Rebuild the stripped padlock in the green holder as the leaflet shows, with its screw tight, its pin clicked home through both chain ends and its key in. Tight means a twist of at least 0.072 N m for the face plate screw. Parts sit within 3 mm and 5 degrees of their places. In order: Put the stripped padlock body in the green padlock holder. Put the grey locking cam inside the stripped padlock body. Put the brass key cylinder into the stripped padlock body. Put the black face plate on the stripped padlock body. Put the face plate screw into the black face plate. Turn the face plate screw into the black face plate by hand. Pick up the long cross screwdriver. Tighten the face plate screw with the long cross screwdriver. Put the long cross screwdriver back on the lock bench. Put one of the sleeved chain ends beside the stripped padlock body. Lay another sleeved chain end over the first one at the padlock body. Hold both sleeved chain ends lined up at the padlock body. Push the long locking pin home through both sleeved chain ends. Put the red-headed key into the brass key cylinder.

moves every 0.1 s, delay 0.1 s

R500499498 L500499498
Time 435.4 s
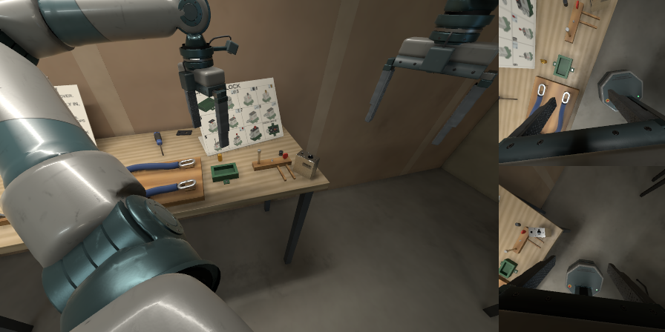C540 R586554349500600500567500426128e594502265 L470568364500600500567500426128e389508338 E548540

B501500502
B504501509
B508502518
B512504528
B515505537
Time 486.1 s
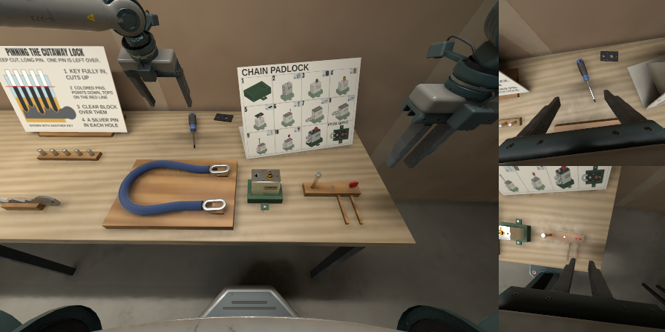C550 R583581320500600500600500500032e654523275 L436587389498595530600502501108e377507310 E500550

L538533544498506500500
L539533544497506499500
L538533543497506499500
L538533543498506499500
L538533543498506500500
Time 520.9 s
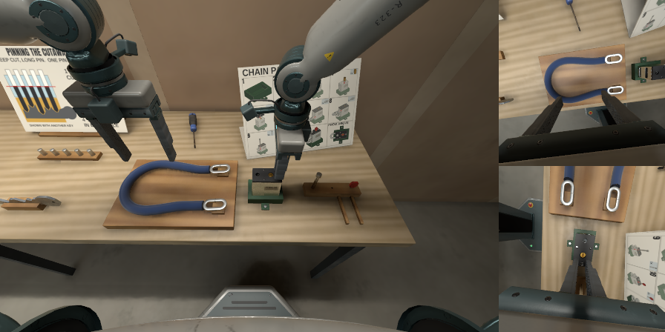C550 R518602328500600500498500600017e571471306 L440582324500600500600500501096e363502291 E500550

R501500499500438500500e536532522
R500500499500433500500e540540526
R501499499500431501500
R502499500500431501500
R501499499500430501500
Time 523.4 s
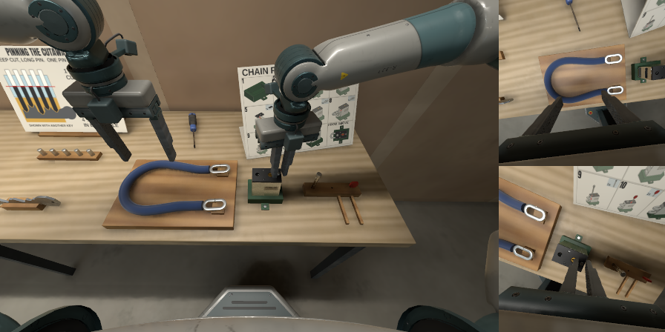C550 R518602328500600500594500534017e601517328 L440581324500600500600500501096e363502291 E500550

R500500499500463500483
R501499499501479500500
hold
R501499499
R501499499500501500500
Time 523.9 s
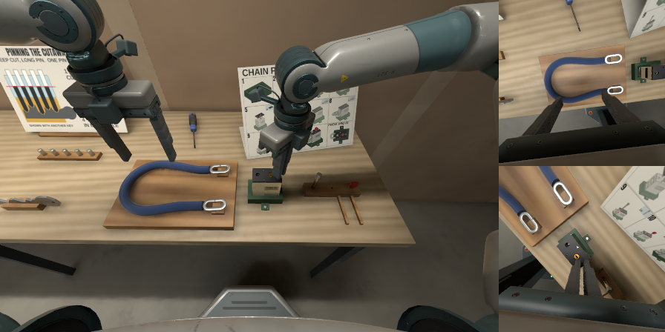C550 R518602328500600501571500570007e602520328 L440582324500600500600500501096e363502291 E500550

R501499499500510500500
R501499499500521500500
R501499499500538500500e498492498
R501499499500551500500
R501499499500562500500
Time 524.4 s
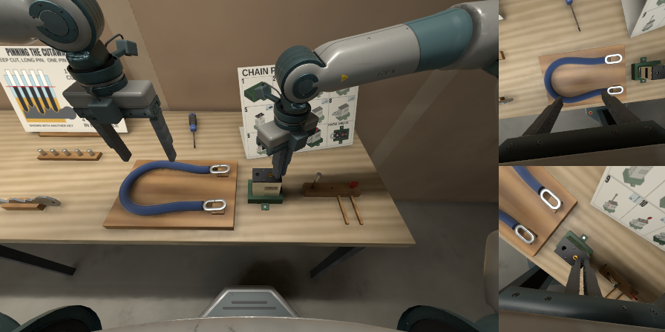C550 R518602328500600501588500548007e602519328 L440582324500600500600500501096e363502291 E500550

R501499499500567500500e496487497
R501499499500570500500
R502499499500570500500e495484496
R502499499500571500500
R502499499500571500500e495483495
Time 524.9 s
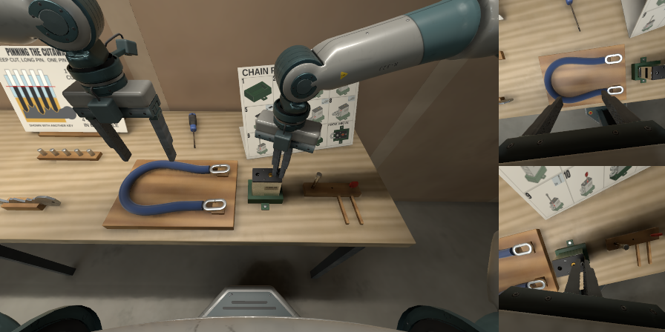C550 R518602328500600500588500453007e601514327 L440582324500600500600500501096e363502291 E500550

R502499499500571499500
R502499499500570499500
R502499498500570500500e493484495
R502499498500570500500
R502499498500571500500e493481493
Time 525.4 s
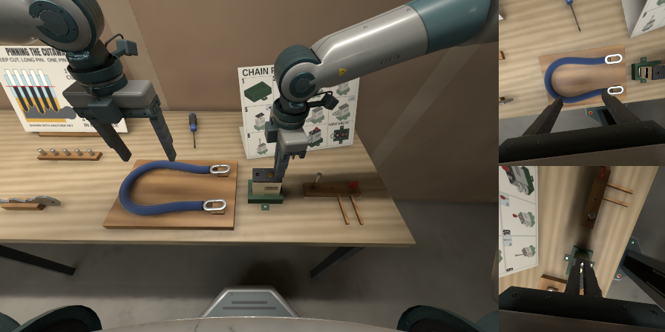C550 R518602328500600500504500400007e598507325 L440582324500600500600500501096e363502291 E500550

R502499498499571500500
R502500498500571499500e490480493
R502500498500570499500
R502500498500570499500e487478492
R502500498500570500500
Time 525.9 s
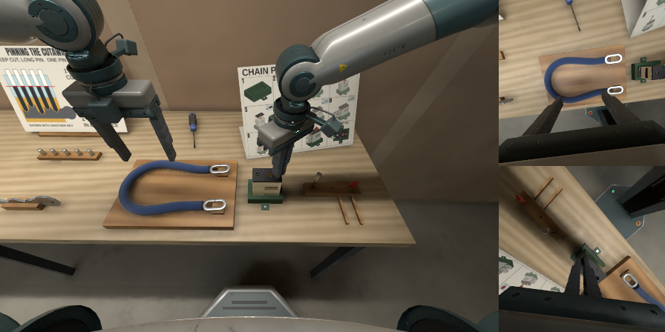C550 R518602329500600500416500446007e595499322 L440581324500600500600500501096e363502291 E500550

R501500498500571500500e485477491
R501500498499571500500
R501500498499571500500e481475490
R501500498499570500500
R501500498500567499500
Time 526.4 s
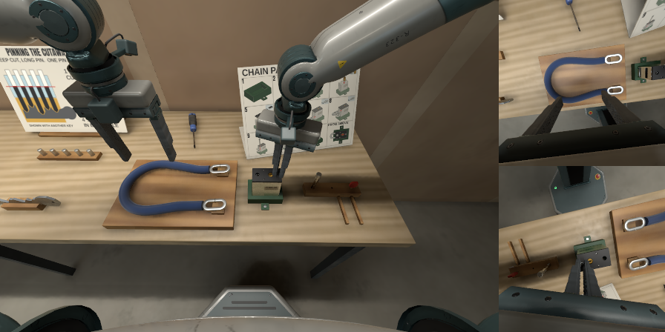C550 R518602329499600500411499545007e590489317 L440582324500600500600500501096e363502291 E500550

R501500498500563499500
R501500498500551499500
R501500498500538500500
R501500498500521500500
hold
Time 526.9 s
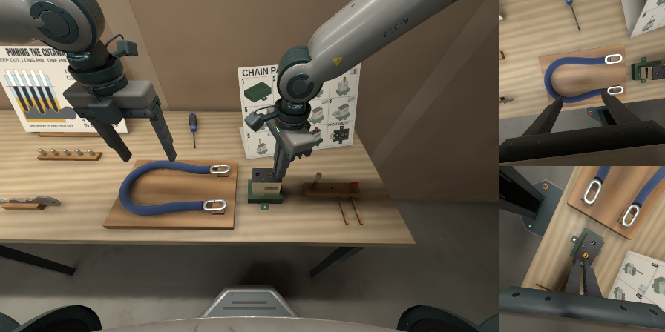C550 R518602329500600500469499595007e581479312 L440582324500600500600500501096e363502291 E500550

hold
hold
R501499498500500500510
hold
hold
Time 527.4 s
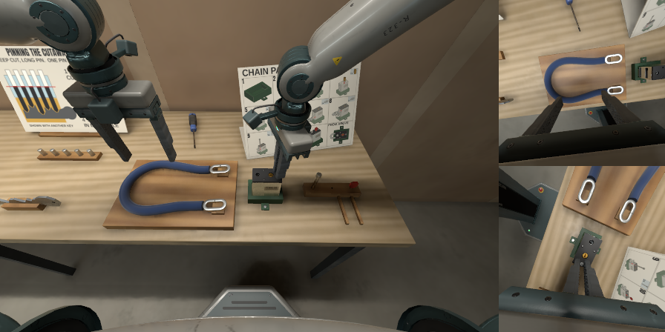C550 R519602328500600500474499597017e580478311 L440582324500600500600500501096e363502291 E500550

hold
R500500500500498500500
R500500500500490500500
R500499499500479500500
R501499499500462500500
R502499499500448500500
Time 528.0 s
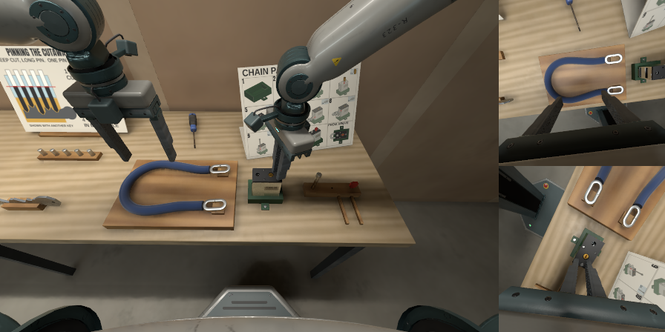C550 R518602328500600500460500592017e581480312 L440582324500600500600500501096e363502291 E500550

R501500499500438500500e520525513
R501500499500433500500
R500500499500431500500
R501499499500430500500e516525512
R501499499500430500500
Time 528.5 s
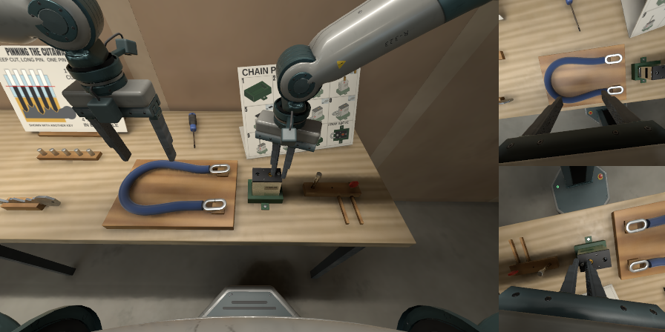C550 R518602328500600500403500523017e589489317 L440581324500600500600500501096e363502291 E500550

R501499499500429500500
R501500499500429500500e511523510
R501500499500429500500
R500500499501430500500
R500499499501430500500e509520508
